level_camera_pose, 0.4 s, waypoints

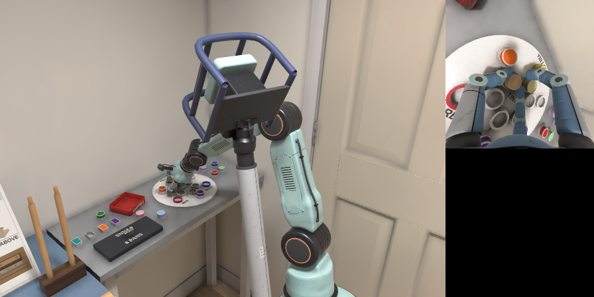R -202 749 1276, -46 76 46, 34 -32 88, 29, tips 0 -23 147, 18 10 145, -21 13 147. Base. Camera 787, 0 42 91, 100 0 0
R450687569454576546534468588029t500500500i500500500m500500500 B500500500

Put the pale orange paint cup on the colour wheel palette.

R449685569454576546534468588065t500482499i517510501m484508499
